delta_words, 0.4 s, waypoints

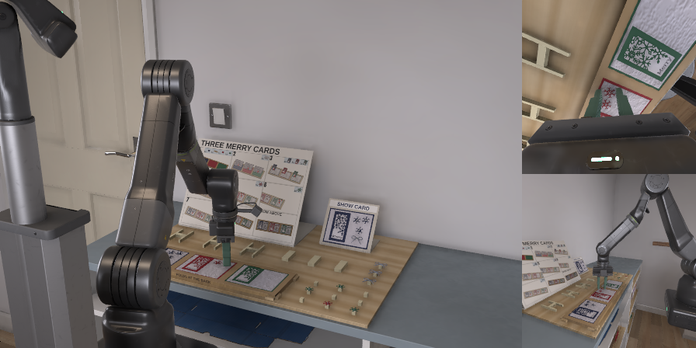R -106 718 1502, 0 100 0, 5 0 -100, 26. Base. Camera 756, 0 30 95, 100 2 0

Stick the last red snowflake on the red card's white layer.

R up 4 near 1 tipaway 0 close 26 B500500500
